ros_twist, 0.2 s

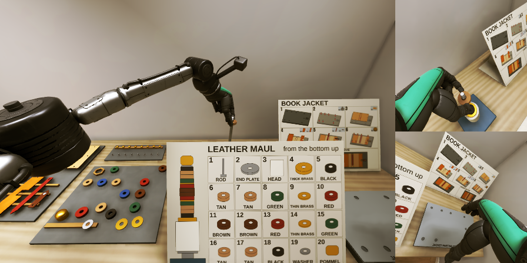R 379 -425 251, 0 0 -100, 97 -26 0, 96, tips 15 -12 123, 21 106 124, 4 106 125, -13 107 122, -28 104 102. L 649 -77 238, -11 -35 -93, -96 29 1, 17, tips 15 -24 124, 15 -65 125, 7 -45 63, -10 -43 56, -22 -42 51. Base. Camera 158 7 464, 87 6 -49, 7 -100 -1

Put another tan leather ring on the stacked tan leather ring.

right_twist: {linear: {x: 0.000, y: 0.000, z: 0.000}, angular: {x: 0.00, y: 0.00, z: 0.00}}
right_gripper: {position: 0.096}
right_thumb: {thumb_x: 0.000, thumb_y: 0.000, thumb_z: 0.000}
right_index: {index_x: 0.000, index_y: 0.000, index_z: 0.000}
right_middle: {middle_x: 0.000, middle_y: 0.000, middle_z: 0.000}
right_ring: {ring_x: 0.000, ring_y: 0.000, ring_z: 0.000}
right_little: {little_x: 0.000, little_y: 0.000, little_z: 0.000}
left_twist: {linear: {x: 0.000, y: 0.005, z: -0.149}, angular: {x: -0.30, y: 0.09, z: 0.00}}
left_gripper: {position: 0.002}
left_thumb: {thumb_x: 0.000, thumb_y: 0.000, thumb_z: 0.000}
left_index: {index_x: 0.000, index_y: 0.000, index_z: 0.000}
left_middle: {middle_x: 0.000, middle_y: 0.000, middle_z: 0.000}
left_ring: {ring_x: 0.000, ring_y: 0.000, ring_z: 0.000}
left_little: {little_x: 0.000, little_y: 0.000, little_z: 0.000}
cmd_vel: {linear: {x: 0.000, y: 0.000}, angular: {z: 0.00}}
